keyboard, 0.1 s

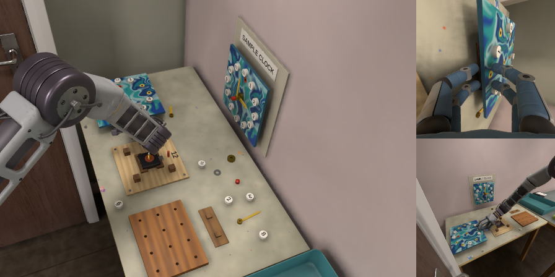R -181 888 905, -35 51 78, -20 -86 47, 22, tips 18 -19 146, 18 18 146, -18 19 146, -18 -18 146. Base. Camera 1723, 5 73 68, 100 -7 0

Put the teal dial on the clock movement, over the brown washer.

> a2 w4 i1 x11 thumb 0 -10 5 index 0 16 7 middle 0 16 7 ring 0 -15 7
